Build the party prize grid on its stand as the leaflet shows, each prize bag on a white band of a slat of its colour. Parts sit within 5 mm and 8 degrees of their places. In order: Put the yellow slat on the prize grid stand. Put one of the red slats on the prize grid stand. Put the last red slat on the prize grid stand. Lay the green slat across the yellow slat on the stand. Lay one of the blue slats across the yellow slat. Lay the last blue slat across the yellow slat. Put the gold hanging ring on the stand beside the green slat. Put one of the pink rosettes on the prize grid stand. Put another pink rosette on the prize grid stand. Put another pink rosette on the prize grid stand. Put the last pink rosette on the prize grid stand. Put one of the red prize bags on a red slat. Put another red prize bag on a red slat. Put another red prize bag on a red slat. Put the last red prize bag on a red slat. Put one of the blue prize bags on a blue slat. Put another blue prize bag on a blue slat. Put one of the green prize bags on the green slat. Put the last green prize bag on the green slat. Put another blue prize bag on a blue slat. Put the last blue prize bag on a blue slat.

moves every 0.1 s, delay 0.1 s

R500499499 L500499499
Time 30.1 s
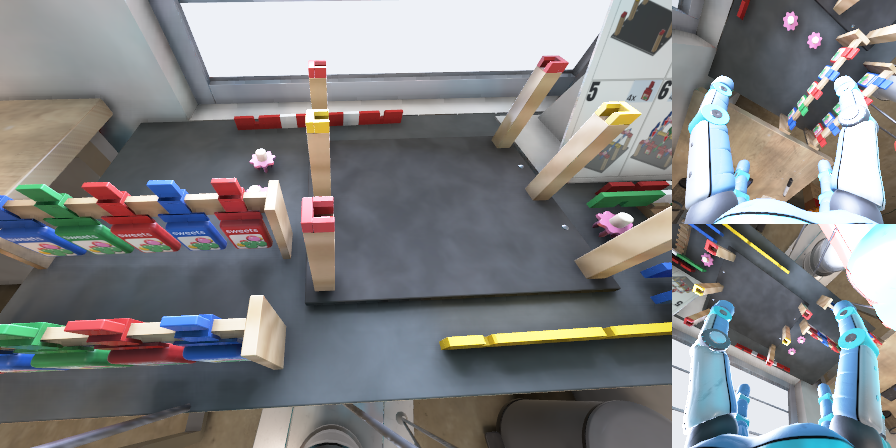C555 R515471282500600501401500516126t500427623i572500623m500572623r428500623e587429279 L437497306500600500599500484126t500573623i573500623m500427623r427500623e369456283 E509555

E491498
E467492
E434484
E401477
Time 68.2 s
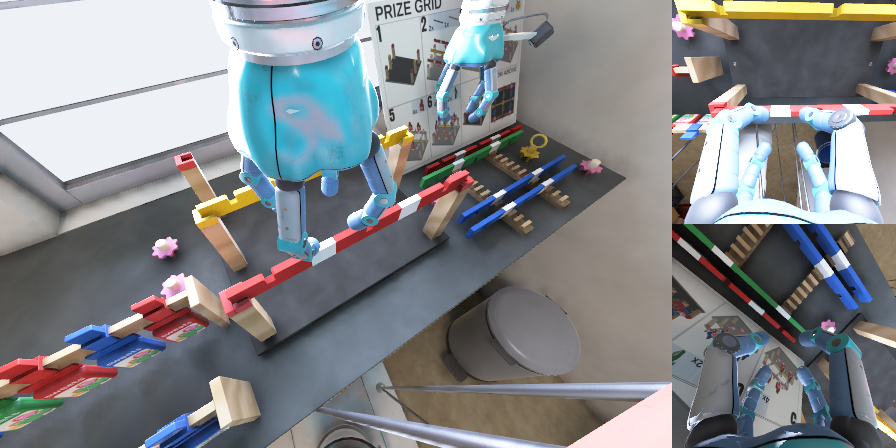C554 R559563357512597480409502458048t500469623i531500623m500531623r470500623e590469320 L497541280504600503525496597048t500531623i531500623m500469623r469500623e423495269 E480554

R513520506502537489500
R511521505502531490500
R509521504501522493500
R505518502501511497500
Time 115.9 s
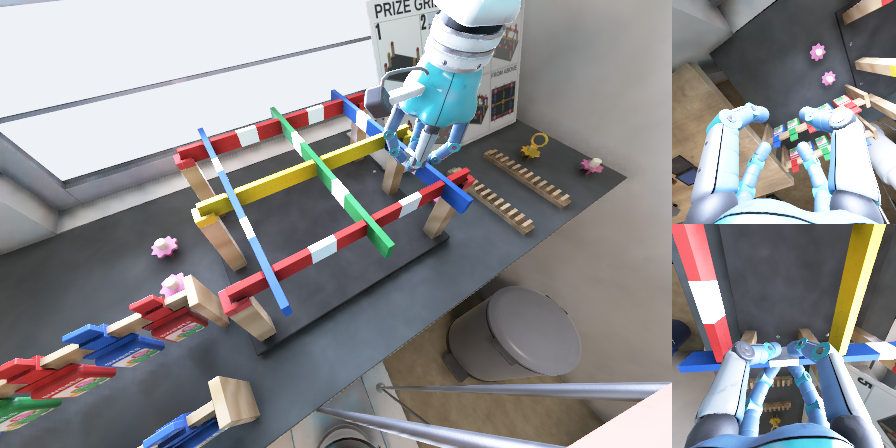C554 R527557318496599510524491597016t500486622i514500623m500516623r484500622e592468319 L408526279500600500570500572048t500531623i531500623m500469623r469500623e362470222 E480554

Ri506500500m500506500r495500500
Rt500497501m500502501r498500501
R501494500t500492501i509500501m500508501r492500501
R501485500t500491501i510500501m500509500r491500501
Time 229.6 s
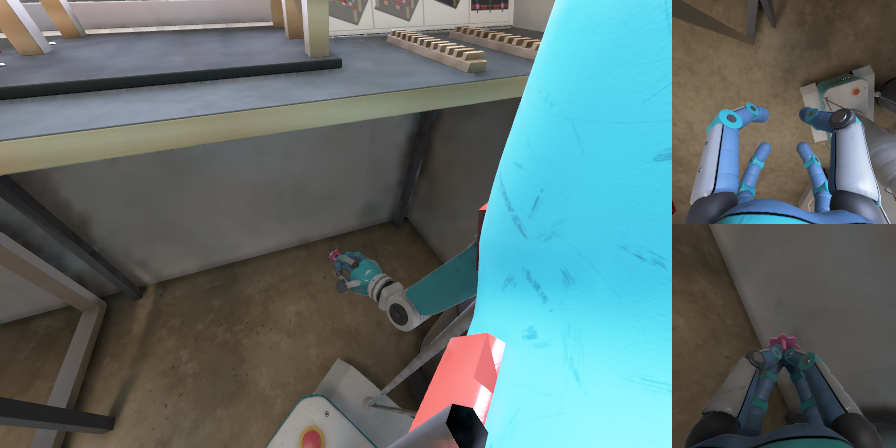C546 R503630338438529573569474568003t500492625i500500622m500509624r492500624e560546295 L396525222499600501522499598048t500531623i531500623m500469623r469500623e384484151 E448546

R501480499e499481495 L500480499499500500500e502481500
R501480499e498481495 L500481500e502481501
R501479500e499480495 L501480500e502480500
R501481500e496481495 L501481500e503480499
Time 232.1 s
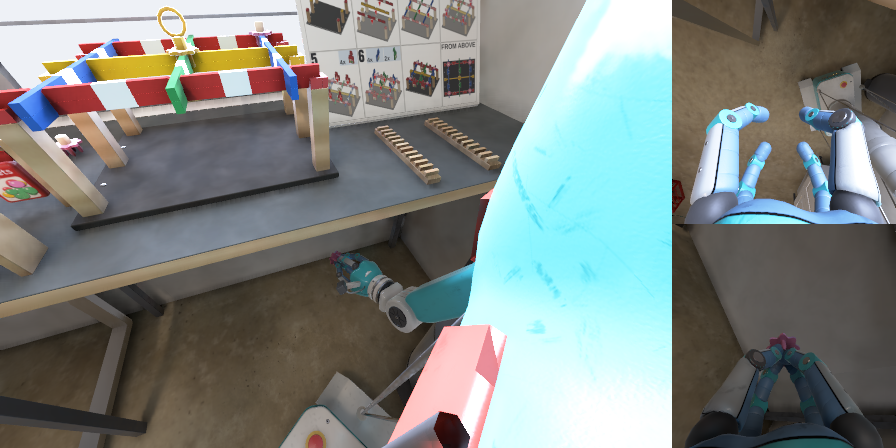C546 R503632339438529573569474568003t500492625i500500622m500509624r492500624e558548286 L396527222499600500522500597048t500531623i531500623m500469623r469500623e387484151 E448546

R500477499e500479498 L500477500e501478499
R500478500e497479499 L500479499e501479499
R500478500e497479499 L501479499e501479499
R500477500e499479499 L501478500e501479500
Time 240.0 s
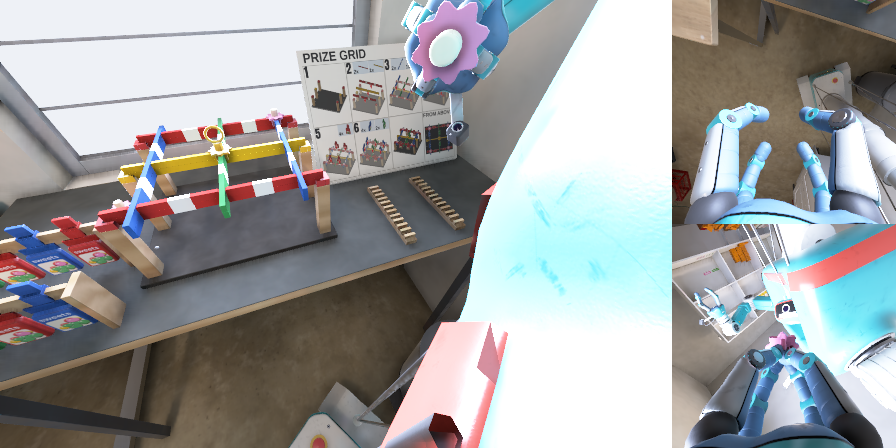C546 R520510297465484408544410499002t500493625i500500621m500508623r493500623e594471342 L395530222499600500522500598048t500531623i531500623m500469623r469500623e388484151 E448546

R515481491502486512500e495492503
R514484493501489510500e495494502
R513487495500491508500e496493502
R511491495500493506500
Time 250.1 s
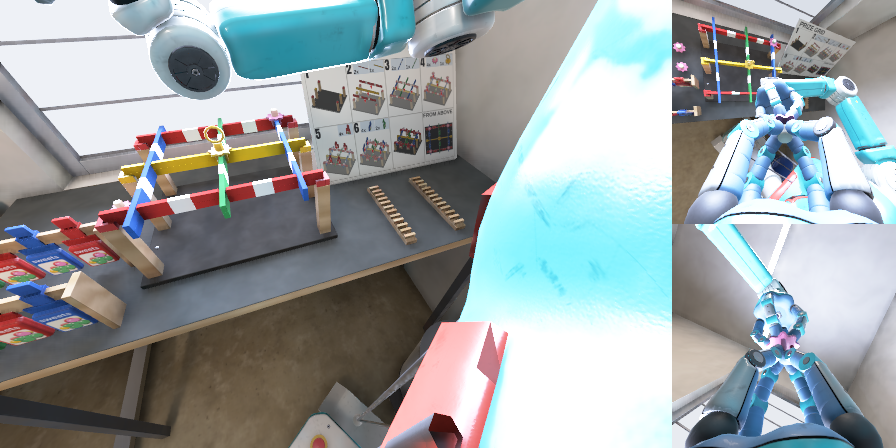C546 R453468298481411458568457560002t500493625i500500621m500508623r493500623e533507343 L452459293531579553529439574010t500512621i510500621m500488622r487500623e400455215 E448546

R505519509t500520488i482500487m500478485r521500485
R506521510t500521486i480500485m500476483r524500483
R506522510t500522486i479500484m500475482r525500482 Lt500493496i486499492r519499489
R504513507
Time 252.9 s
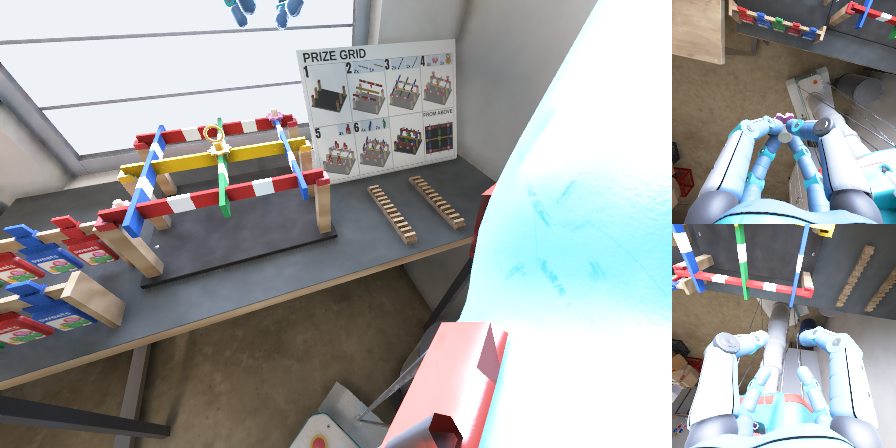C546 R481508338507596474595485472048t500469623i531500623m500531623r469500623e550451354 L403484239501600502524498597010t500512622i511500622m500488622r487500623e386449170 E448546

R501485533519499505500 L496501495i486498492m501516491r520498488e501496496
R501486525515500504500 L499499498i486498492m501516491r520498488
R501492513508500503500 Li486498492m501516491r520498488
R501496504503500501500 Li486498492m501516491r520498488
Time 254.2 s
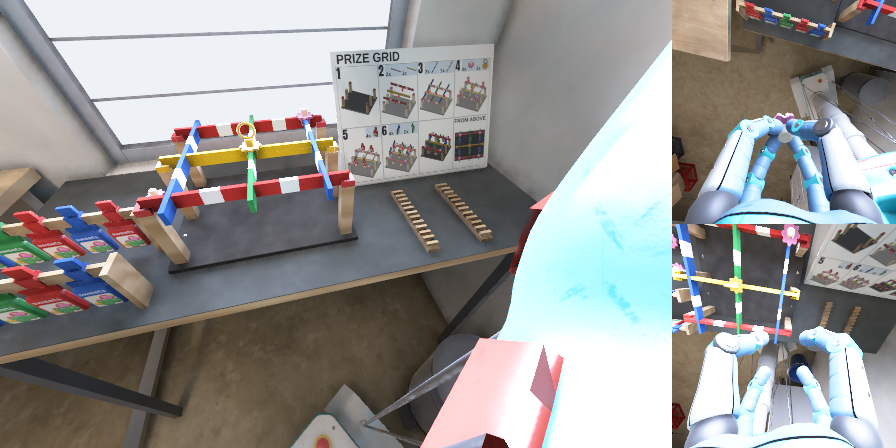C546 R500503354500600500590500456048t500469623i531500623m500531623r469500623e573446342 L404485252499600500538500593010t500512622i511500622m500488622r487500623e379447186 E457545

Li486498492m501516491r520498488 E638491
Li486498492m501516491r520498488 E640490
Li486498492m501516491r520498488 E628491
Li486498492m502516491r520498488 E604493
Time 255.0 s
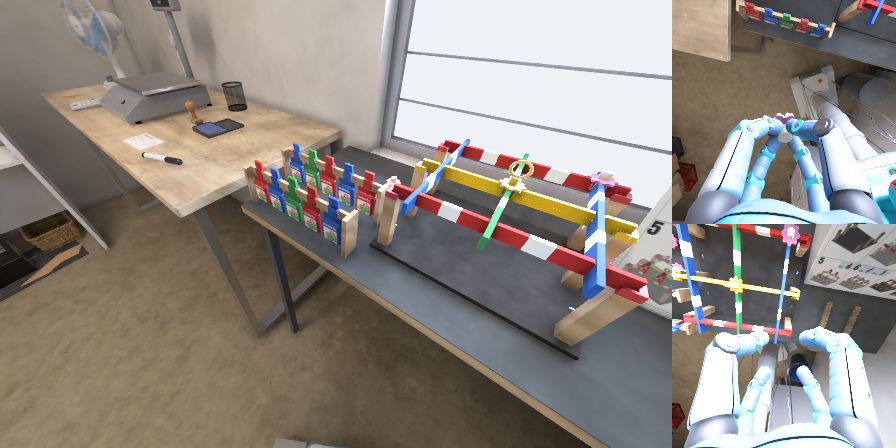C542 R596504307500600500523500403048t500469623i531500623m500531623r469500623e634448244 L456486316500600500595500530010t500512622i511500622m500488622r487500623e390449294 E507542

Li486498492m502516491r520498488
Li486498492m502516491r520498488
Li486498492m502516491r520498488
R500499499 Li486498492m502516491r520498488
Li486497492m502516491r520498488 B505500499
Li486497492m502516491r520498488 B518500495
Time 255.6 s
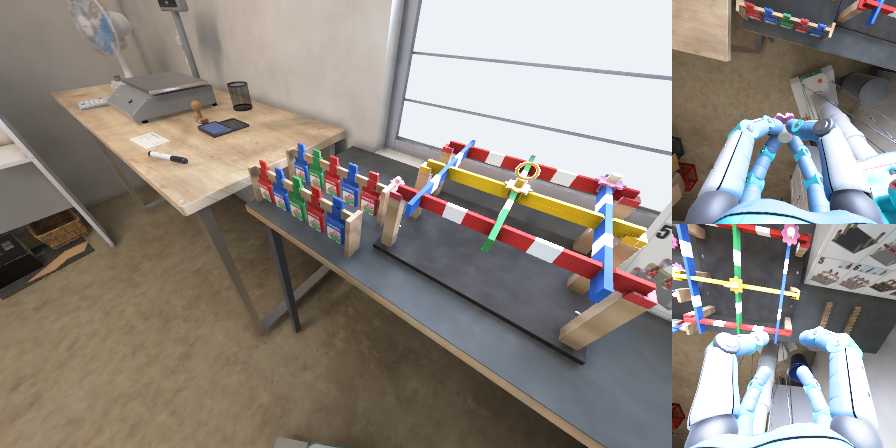C542 R597504306500600500523500403048t500469623i531500623m500531623r469500623e634448243 L457486317500600500596500529010t500512622i511500622m500488622r487500623e390449294 E508542

Li486497493m502516491r520498488 B533500491
Li486497493m502516491r520498488 B544499486
Li486497492m502517491r520498488 B549499483
Li486497492m502517491r520498488 B547499486
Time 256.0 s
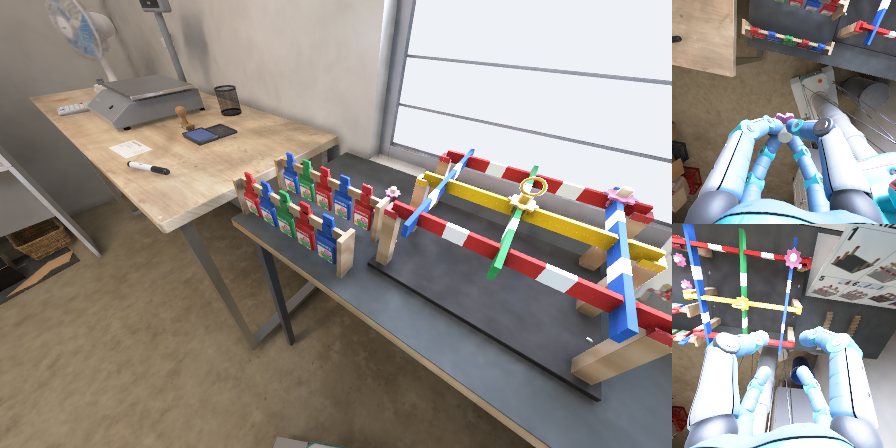C542 R597504306500600500523500403048t500469623i531500623m500531623r469500623e633448241 L457486317500600500596500529010t500512622i511500622m500488622r487500623e389449291 E508542

Li486497492m502517490r520498488 B538499492
Li486497492m502517490r520497488 B524498498
Li486497492m502517490r520497488 B509498499
Li486497492m502517490r520497488 B503498488
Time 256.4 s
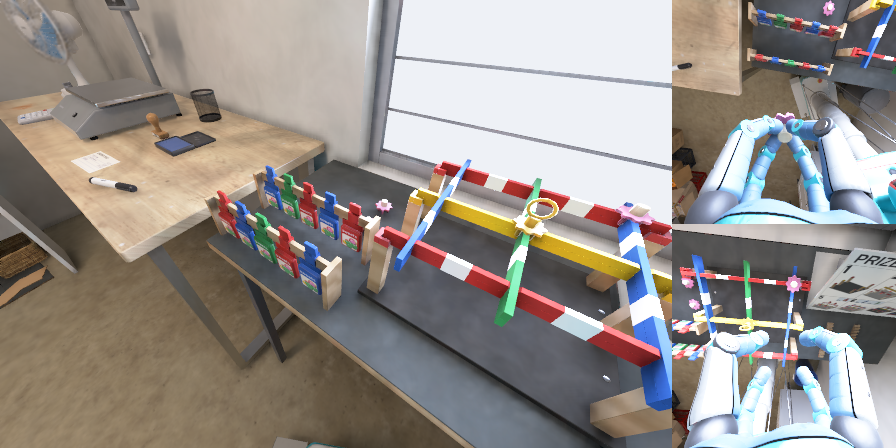C543 R597504306500600500523500403048t500469623i531500623m500531623r469500623e634448242 L457486317500600500596500529010t500512622i511500622m500488623r487500623e390448293 E508542

Li486497492m502517490r520497488 B502498468
R502499500 L502499501i486497492m502517490r520497488 B502497450
Li486497492m502517490r520497488 B502497439
R501499499 Li486497492m502517490r520497488 B503495438
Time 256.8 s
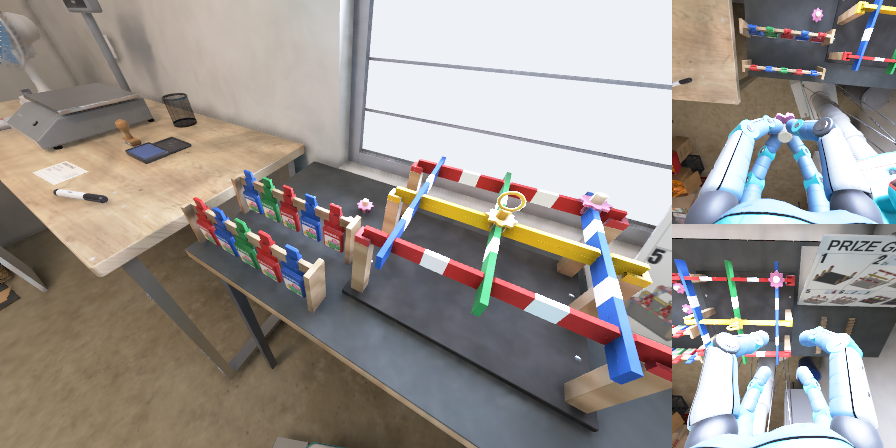C542 R597504306500600500523500403048t500469623i531500623m500531623r469500623e633448246 L458486317500600500596500529010t500512622i511500622m500488623r487500623e388449292 E508542

Li486497492m502517490r520497488 B502493449
R499499500 Li486497492m502517490r520497488 B501490465
Li486497492m502517490r520497488 B500489481
R500499500 Li486497492m503517490r520497488
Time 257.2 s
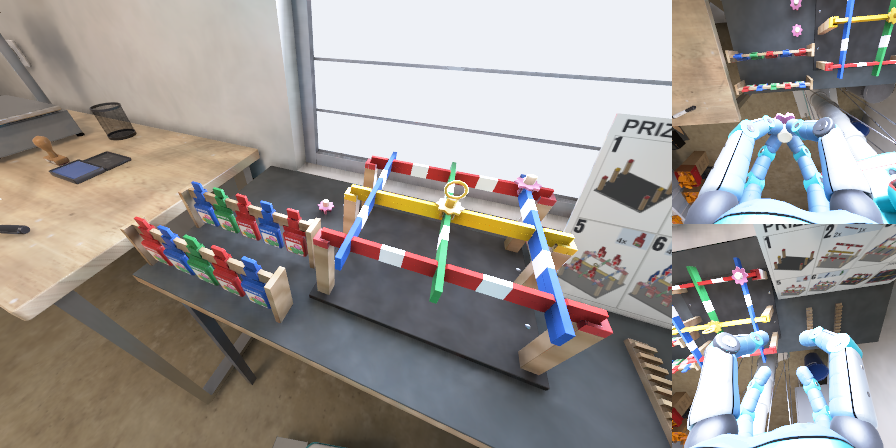C542 R597504306500600500523500403048t500469623i531500623m500531623r469500623e634448244 L458486317500600500596500529010t500512622i511500622m500488623r487500623e390449294 E508542

R498498500 L498498498i486497491m503517490r519497488 B498487499
L498498497t501494496i486497491m503517490r519497488 B497487498
Li486497492m503517490r519497488 B497487495
R501499499 Li486497492m503517490r520497488 B497487492
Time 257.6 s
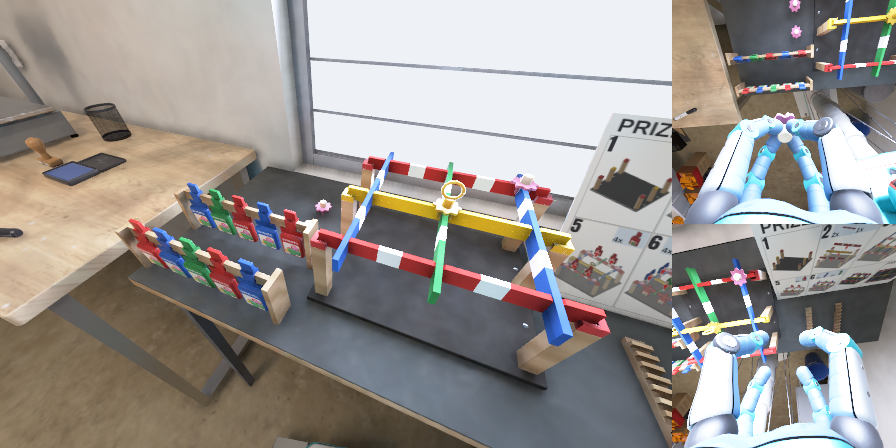C542 R597504306500600500523500403048t500469623i531500623m500531623r469500623e634448243 L457486317500600500596500529010t500512621i511500622m500488623r487500623e390449295 E508542

Li486497492m503517490r519497488 B497487490
Li486497492m503517490r519497488 B497486489
Li486497492m503517490r519497488 B497486488
Li486497492m503517490r519497488 B497486487
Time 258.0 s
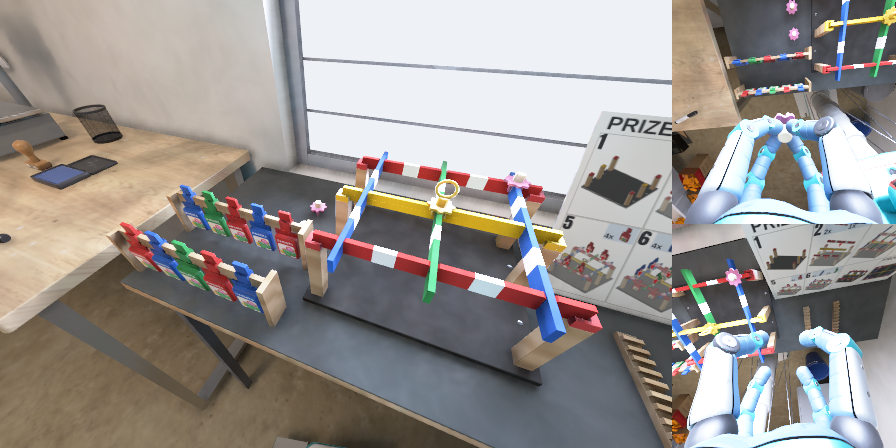C542 R597504306500600500523500403048t500469623i531500623m500531623r469500623e634448243 L457486317500600500596500529010t500512621i511500622m500488622r487500623e390449294 E508542

Lt501494497i486497492m503517490r519497488 B498485485
Li486497492m503517490r519497488 B498484485
Lt501494497i486497492m503517489r519497488 B497483488
Lt501494497i486497492m503517489r519497488 B497483487
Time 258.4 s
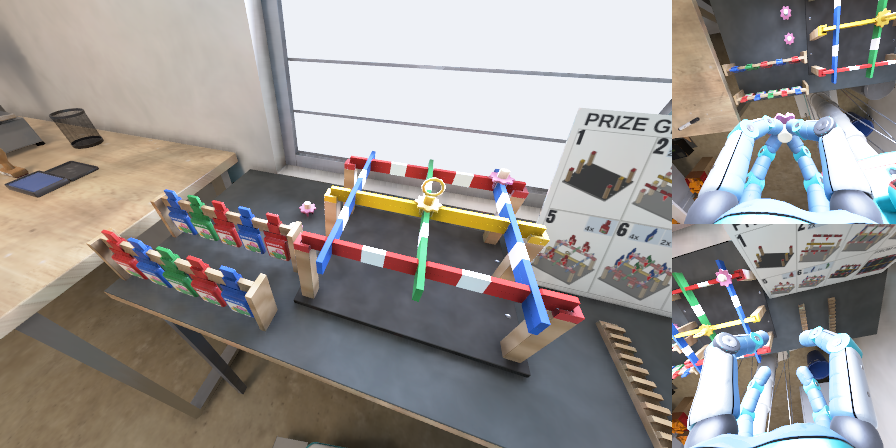C542 R597504306500600500523500403048t500469623i531500623m500531623r469500623e634448243 L457486317500600500596500529010t500512621i511500622m500489622r487500623e390449294 E508542

L500498498t501494497i486497492m503517490r519497488 B498483483
R501499498 Lt501494497i486497492m503517490r519497488 B498482483
Lt501494497i486497492m503517490r519497488 B498481484
Lt501494497i486497492m503517490r519497488 B498480483
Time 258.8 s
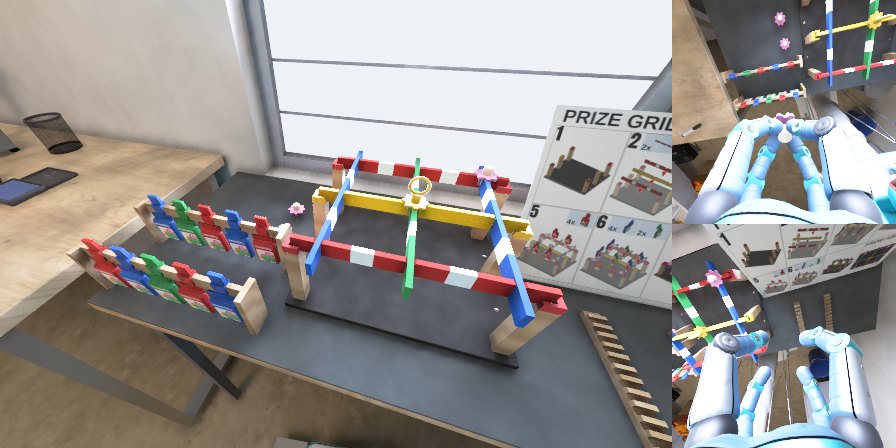C542 R597504306500600500523500403048t500469623i531500623m500531623r469500623e634448243 L457486317500600500596500529010t500512621i511500622m500489622r487500623e390449294 E508542

Lt501494497i486497492m503517490r519497488 B498479484
Lt501494497i486497492m503517490r519497488 B498478483
Lt501494497i486497492m503517490r519497489 B498478482
Lt501494497i486497492m503517490r519497489 B498477483
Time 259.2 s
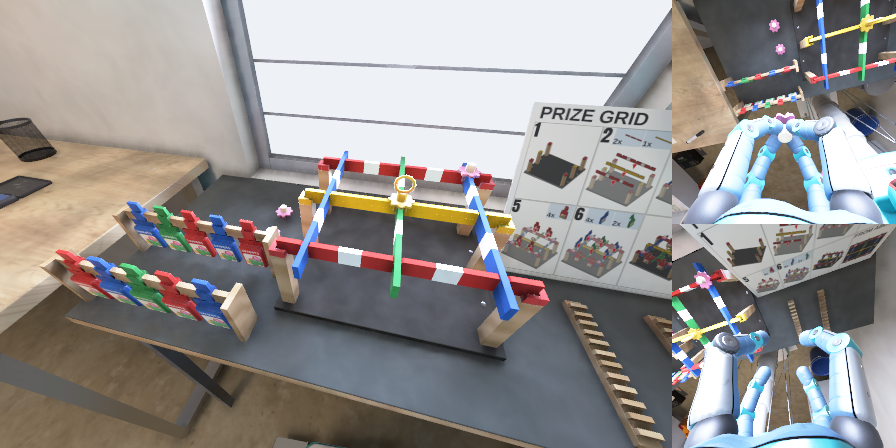C542 R597504306500600500523500403048t500469623i531500623m500531623r469500623e634448244 L457486317500600500596500529010t500512621i511500622m500489622r487500623e390449294 E508542

L500499499t501494497i486497492m503517490r519497489 B498476482
Lt501494497i486497492m503517490r519497488 B498475482
Lt501494497i486497492m503517490r519497488 B499475483
Lt501494497i486497492m503517490r519497488 B499474484
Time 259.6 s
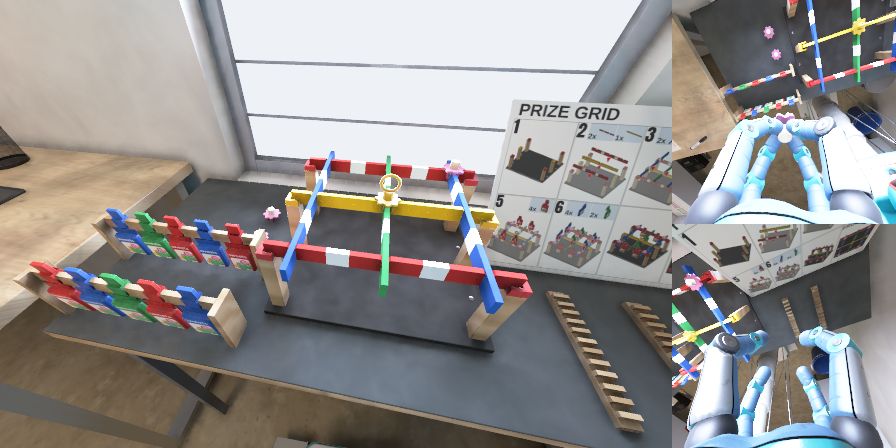C542 R597504306500600500523500403048t500469623i531500623m500531623r469500623e634448244 L457486317500600500596500529010t500512621i511500622m500489622r487500623e390449294 E508542

Lt501494497i486497492m503517490r519497489 B499473488
Lt501494497i486497492m503517490r519497489 B499472487
Lt501494497i486497492m503517490r519497489 B500472486
Lt501494497i486497492m503517490r519497488 B500471488
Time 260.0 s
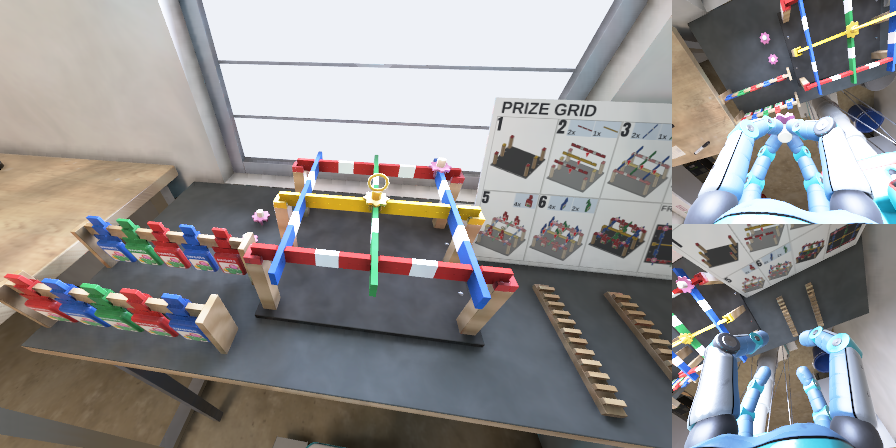C542 R597504306500600500523500403048t500469623i531500623m500531623r469500623e634448243 L457486317500600500596500529010t500512621i511500622m500489622r487500623e390449294 E508542

Lt501494497i486497492m503517490r519497488 B500471492
Lt501494497i486497492m503517490r519497488 B500470492
R500498499 Lt501494497i486497492m503517490r519497489 B500470491
Lt501494497i486497492m503517490r519497489 B500470492
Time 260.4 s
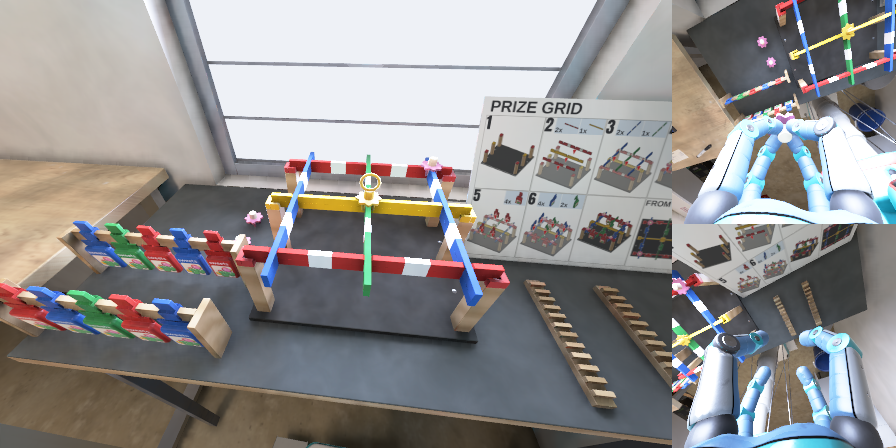C542 R597504306500600500523500403048t500469623i531500623m500531623r469500623e634448243 L457486317500600500596500529010t500512621i511500622m500489622r487500623e390449294 E508542

Lt501494497i486497492m503517490r519497489 B501469493
Lt501494497i486497492m503517490r519497489
L500499499t501494497i486497492m504517490r519497488
Lt501494497i486497492m504517490r519497488
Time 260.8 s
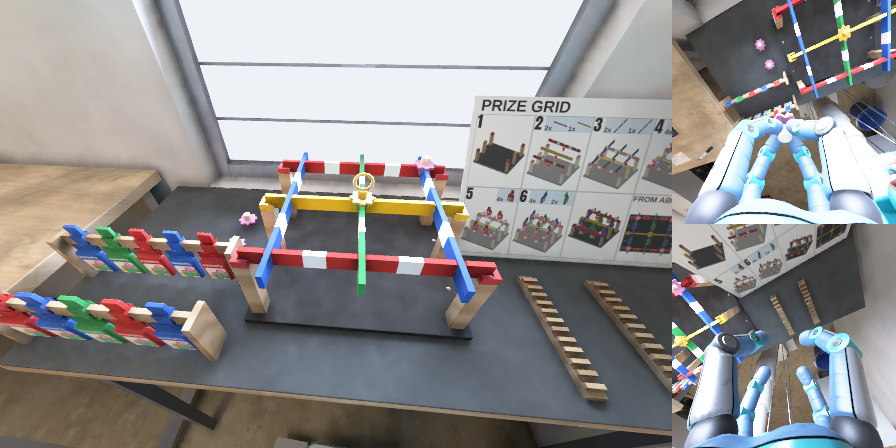C542 R597504306500600500523500403048t500469623i531500623m500531623r469500623e634448243 L458486317500600500596500529010t500512621i511500622m500489622r487500623e390449295 E508542

Lt501494497i486497492m504517490r519497489
Lt501494497i486497492m504517490r519497489
Lt501494497i486497492m504517490r519497489
Lt501494497i486497492m504517490r519497489
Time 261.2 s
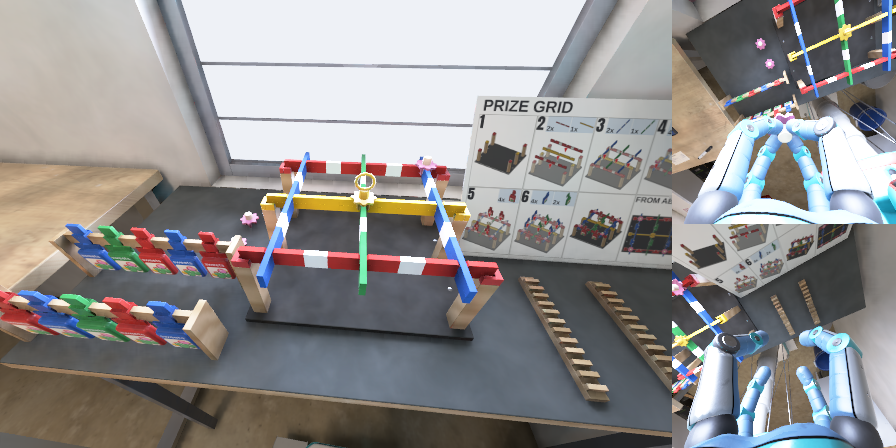C542 R597504306500600500523500403048t500469623i531500623m500531623r469500623e634448243 L457486317500600500596500529010t500512621i511500622m500489622r487500623e390449295 E508542

Lt501494497i486497492m504517490r519497489
Lt501494497i486497492m504517490r519497488
Lt501494497i486497492m504517490r519497488
Lt501494497i486497492m504517490r519497489
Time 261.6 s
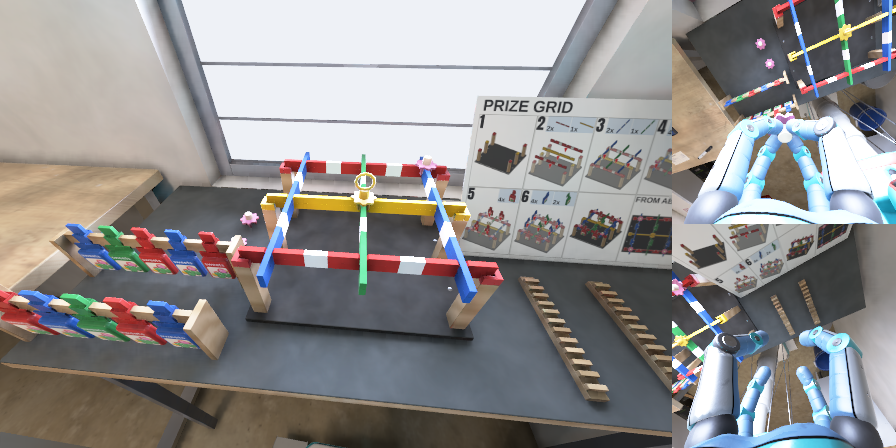C542 R597504306500600500523500403048t500469623i531500623m500531623r469500623e634448243 L457486317500600500596500529010t500512621i511500622m500489622r487500623e390449295 E508542

Lt501494497i486497492m504517490r519497489 B500500500
Lt501494497i486497492m504517490r519497489
Lt501494497i486497492m504517490r519497489
Lt501494497i486497492m504517490r519497489
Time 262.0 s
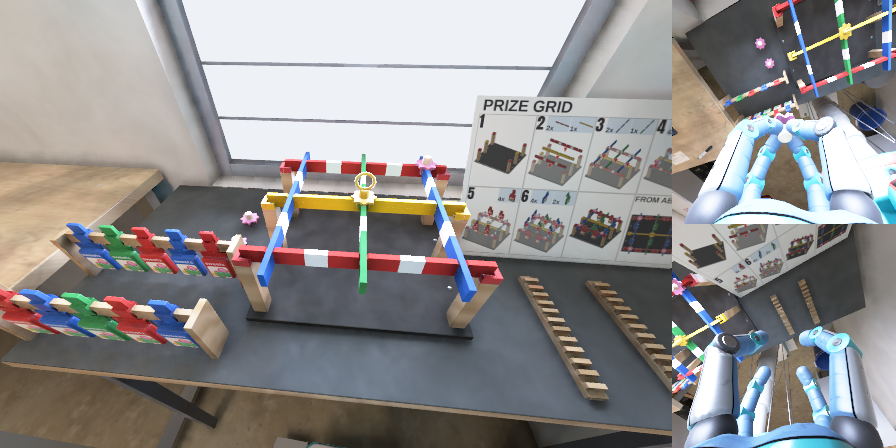C542 R597504306500600500522500403048t500469623i531500623m500531623r469500623e634448243 L458486317500600500596500529010t500512621i511500622m500489622r487500623e390449295 E508542

Li486497492m504517490r519497489
Li485497492m504517490r519497489
Li485497492m504517490r519497489
Li485497492m504517490r519498489
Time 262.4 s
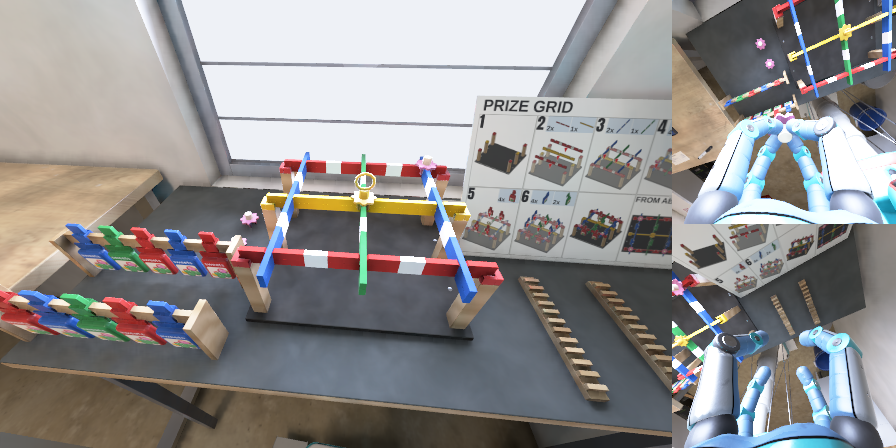C542 R597504306500600500523500403048t500469623i531500623m500531623r469500623e634448243 L457486317500600500596500529010t500512621i511500622m500489622r487500623e390449295 E508542

Li485497492m504517490r519498489
Li486497492m504517490r519498489
Li485497492m504517490r519498489
Li485497492m504517490r519498489
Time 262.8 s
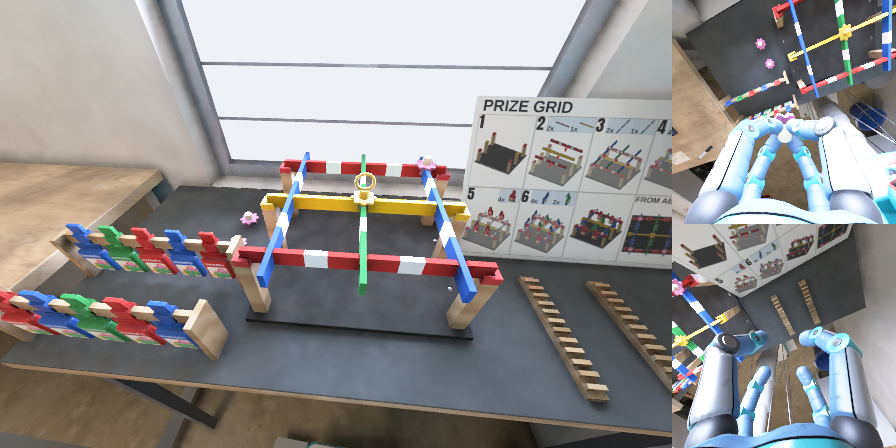C542 R597504306500600500523500403048t500469623i531500623m500531623r469500623e634448243 L457486317500600500596500529010t500512621i511500622m500489622r487500623e390449295 E508542

Li485497492m504517490r519498489
Li485497492m504517490r519498489
Lt501494497i485497491m504517489r519498488
L501499499t501494497i485497491m504517489r519498488
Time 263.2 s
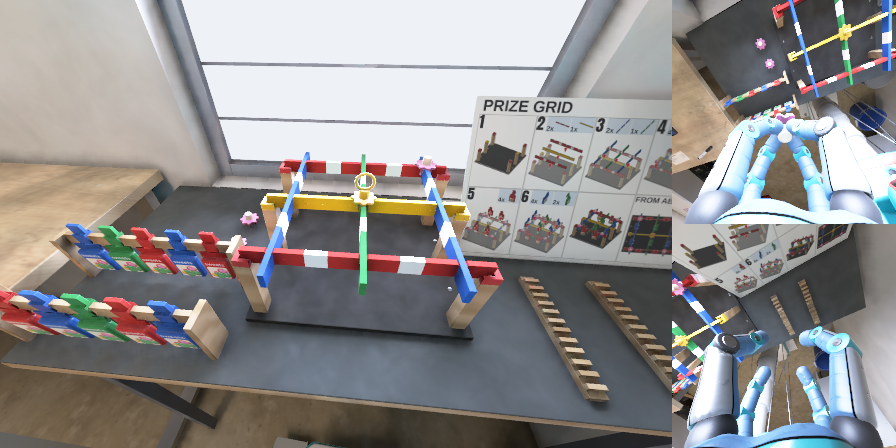C542 R597504306500600500523500403048t500469623i531500623m500531623r469500623e634448243 L457486317500600500596500529010t500512621i510500622m500489622r487500623e390449295 E508542

L506503497500497500500t501494498i485497492m504517490r519498489
L513509496500492500500t501494497i485497491m504517490r519498488
L523516493500487500500t501494497i485497491m504517490r519498488
L531522491500483500500t501494497i485497492m504517490r519498489
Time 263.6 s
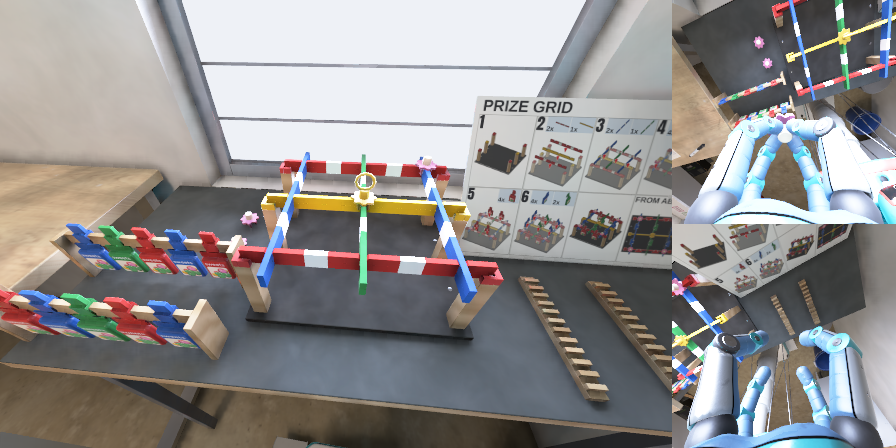C542 R597504306500600500523500403048t500469623i531500623m500531623r469500623e634448243 L461489316500600500593500537010t500512622i510500622m500489622r487500623e392449296 E508542

L538527489500478500500t501494497i485497492m504517490r519498489
L543531488500475499500t501494497i485497491m504517490r519498488
L546533487500474499500t501494497i485497491m504517490r519498489
L547534487500473499500t501494497i485497491m504517490r519498489
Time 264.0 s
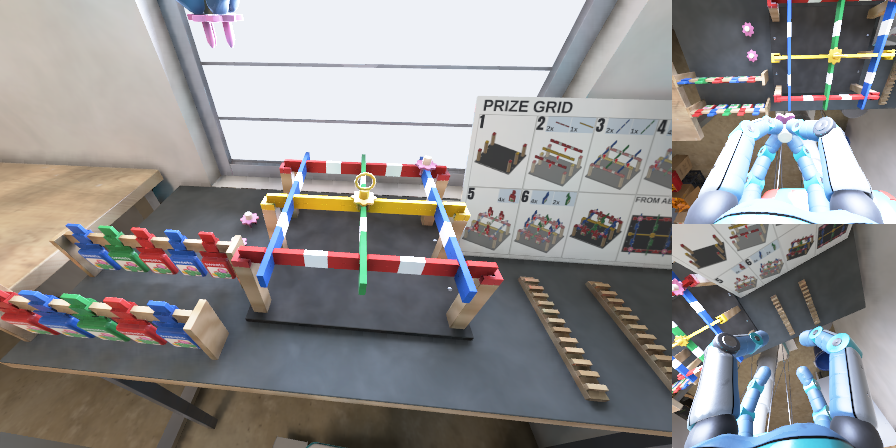C542 R597504306500600500523500403048t500469623i531500623m500531623r469500623e634448243 L478502311500600500576500565010t500512622i510500622m500489622r487500623e404453302 E508542

L546534487500473499500t501494497i485497491m504517490r519498489
L546534487500473499500t501494497i485497491m504517490r519498488
L546533487500473499500t501494497i485497491m504517490r519498488
L546533486500473500500t501494497i485497491m504517490r519498489
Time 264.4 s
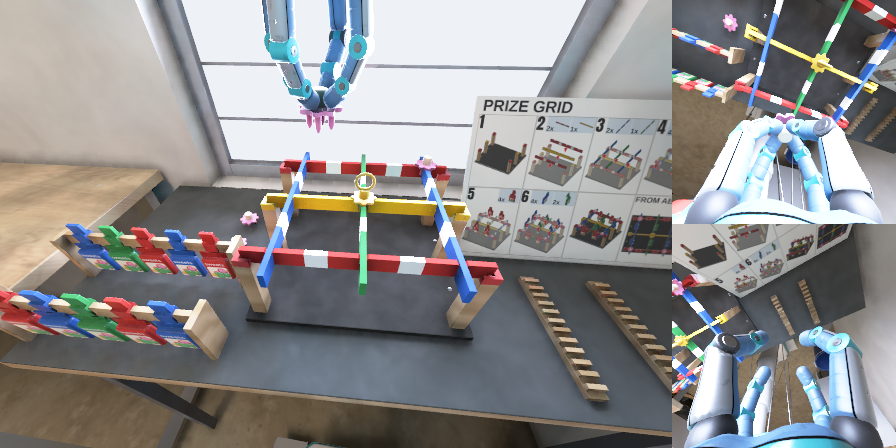C542 R597504306500600500523500403048t500469623i531500623m500531623r469500623e634448243 L499517305501600500544500590010t500512622i510500622m500489622r487500623e423461307 E508542

L546533486500473500500t501494497i485497491m504517490r519498489
L546533487500473499500t501494497i485497491m504517490r519498489
L545533488500473499500t501493496i484497490m504518489r520497487
L544533487500474499500t501494497i485497491m504517490r519497489
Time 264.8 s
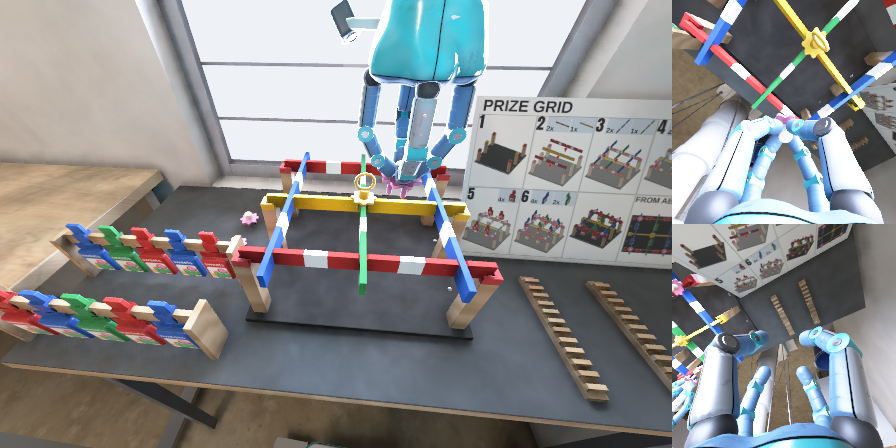C542 R597504306500600500523500403048t500469623i531500623m500531623r469500623e634448243 L519532300502600500505500600010t500512622i510500622m500489622r487500623e444469307 E508542

L540529488500476499500t501493496i484497490m504518489r520497487
L533524490500480499500t501492496i482497489m504520488r523497486
L524517493500486499500t501494497i485497491m504517490r519497489
L516511495500491499500t501494497i485497491m504517490r519497489
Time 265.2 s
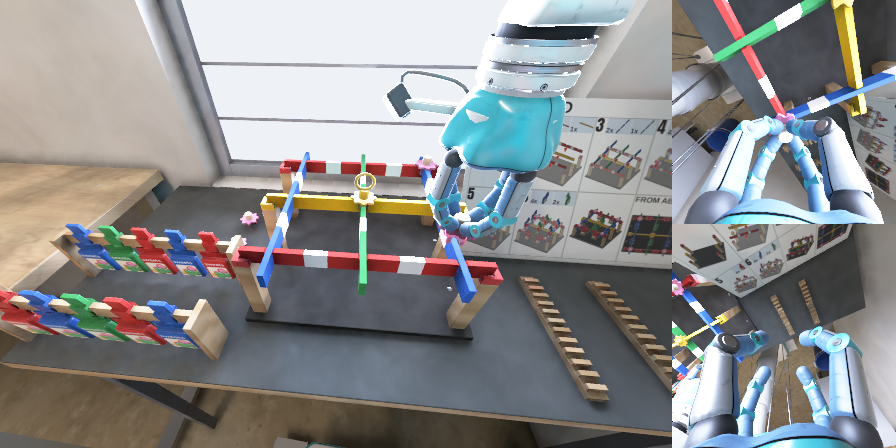C542 R597504306500600500523500403048t500469623i531500623m500531623r469500623e634448243 L535545295502600499473501596010t500512621i510500622m500489622r487500623e461478301 E508542

L508505497500495499500t501494497i485497491m504517490r519497488
L503501498500497500500t501494497i485497491m504517490r519497488
L501499499t501494497i485497491m504517490r519497488
Lt501494497i485497491m504517490r519497489
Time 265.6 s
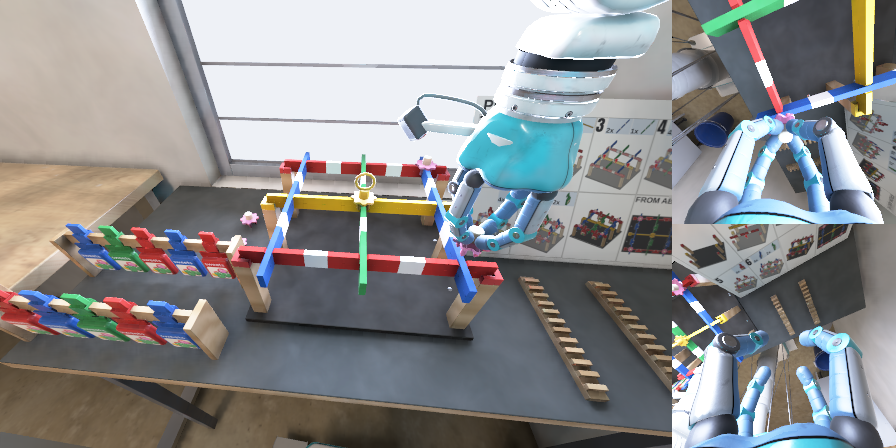C542 R597504306500600500523500403048t500469623i531500623m500531623r469500623e634448243 L539547294503600499466502594010t500512621i510500622m500489622r487500623e466481298 E508542

Lt501494497i485497491m504517490r519497489
Lt501494497i485497491m504517490r519497489
Lt501494497i485497491m504517490r519497489
Lt501494497i485497491m504517490r519497489
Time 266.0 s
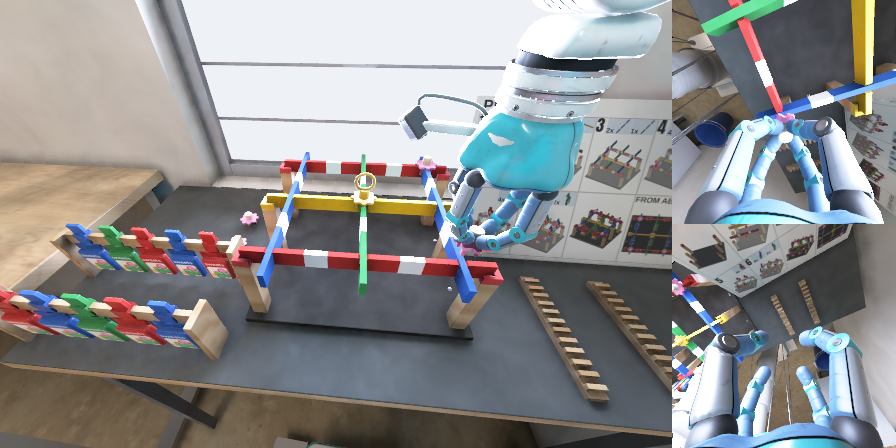C542 R597504306500600500523500403048t500469623i531500623m500531623r469500623e634448243 L539547294503600499466502594010t500512622i510500622m500489622r487500623e466481298 E508542

Lt501494497i485497491m504517490r519497488
L499501498501501500500t501494497i485497491m504517490r519497488
L499503497502501500500t501494497i485497491m505517490r519497489
L499503496502501499500t501494497i485497491m505517490r519497489
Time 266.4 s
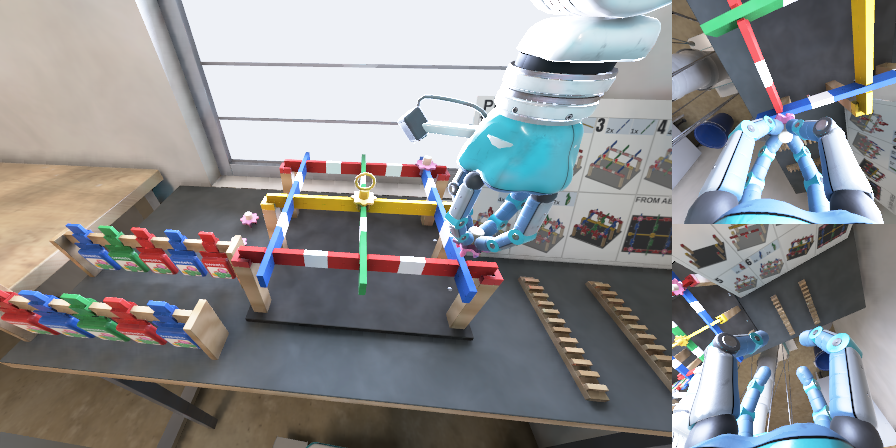C542 R597504306500600500523500403048t500469623i531500623m500531623r469500623e634448243 L538548294503600500467501594010t500512622i510500622m500489622r487500623e466481298 E508542

L499503496502502499500t501494497i485497491m505517490r519497489
L498504497t501494497i485497491m505517490r519497489
L499504497501501500500t501494497i485497491m505517490r519497489
L500504498t501494497i485497491m505517490r519497489
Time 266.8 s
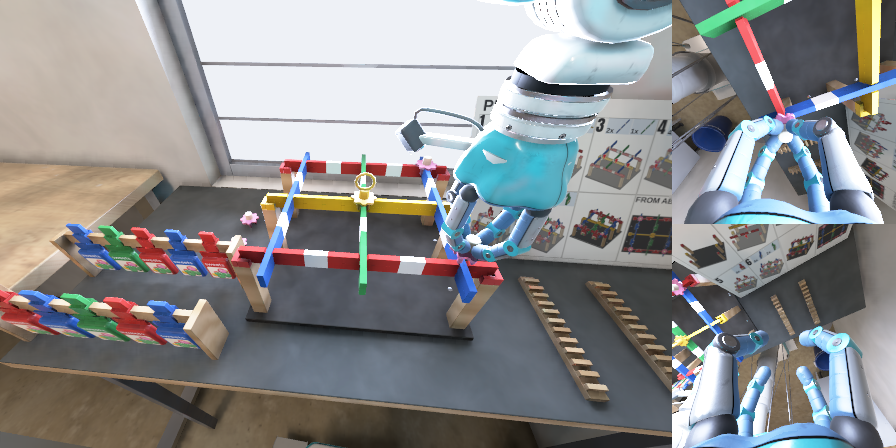C542 R597504306500600500523500403048t500469623i531500623m500531623r469500623e634448243 L538550293504600503468499595010t500512622i510500622m500489622r487500623e465481298 E508542

L500504498t501494497i485497491m505517490r519497489
L500505499t501494497i485497491m505517490r519497489
L500505499t501494497i485497491m505517490r519497489
L499504500t501494497i485497491m505517490r519497489
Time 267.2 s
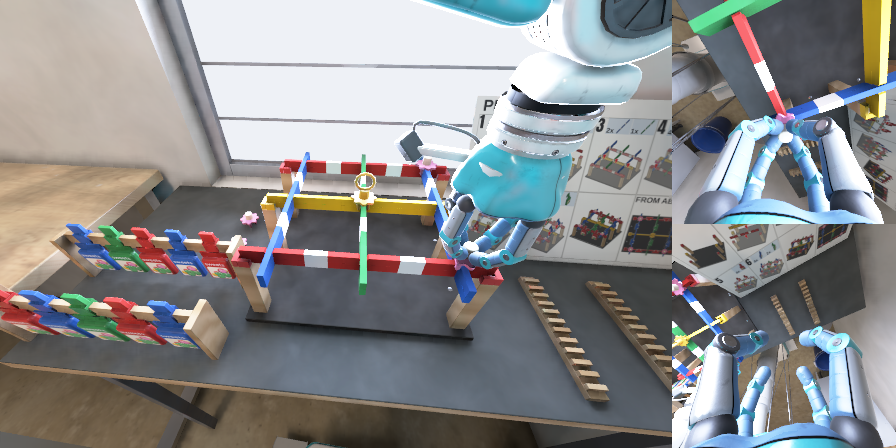C542 R597504306500600500523500403048t500469623i531500623m500531623r469500623e634448243 L538552293504600503469499595010t500512622i510500622m500489622r487500623e466483298 E508542

L499504500t501494497i485497491m505517490r519497488
L500504500t501494497i485497491m505517490r519497488
L500504499t501494497i485497491m505517490r519497489
L500503499t501494497i485497491m505517490r519497489
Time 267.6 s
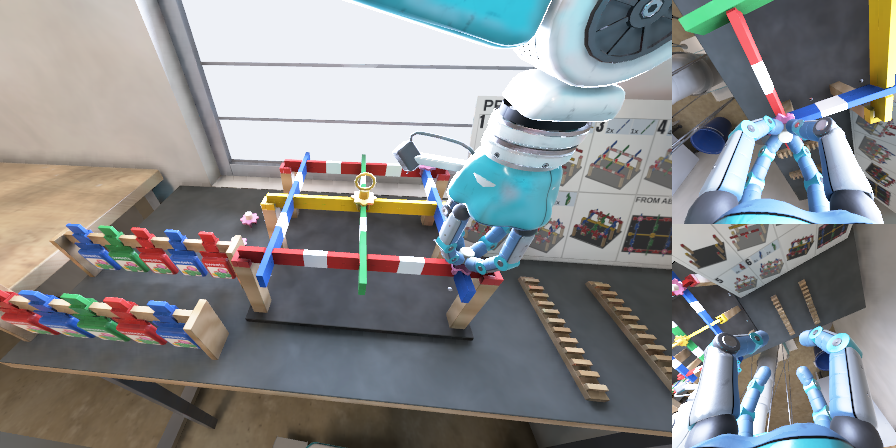C542 R597504306500600500523500403048t500469623i531500623m500531623r469500623e634448243 L538555293504600503469499595010t500512622i510500622m500489622r487500623e466484297 E508542

Lt501494497i485497491m505517490r519497489
L500499499t501492496i482497489m505520488r522497486
Lt501492496i482497489m505520488r522497486
Lt501492496i482497489m505520488r522497486
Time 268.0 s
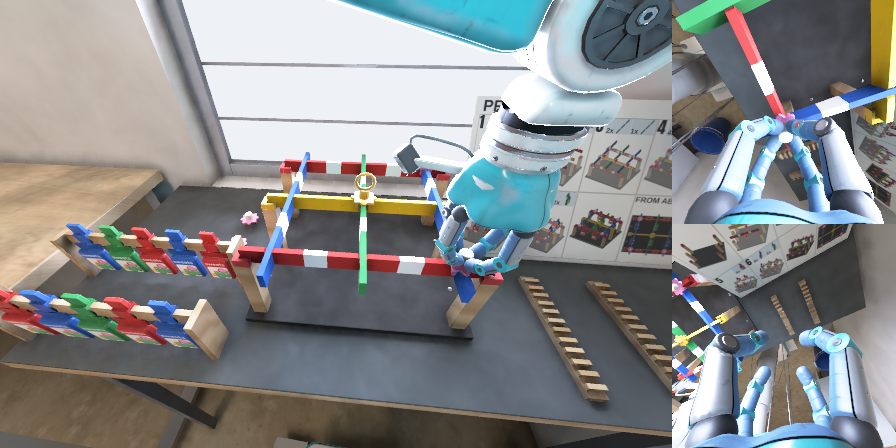C542 R597504306500600500523500403048t500469623i531500623m500531623r469500623e634448243 L538555293504600503469498595010t500512621i510500622m500489622r487500623e466484297 E508542

Lt501492496i482497489m505520488r522497486
Lt501492496i482497489m505520488r522497486
Lt501492496i482497489m505520488r522497486
Lt501495497i489498494m503513493r514498492
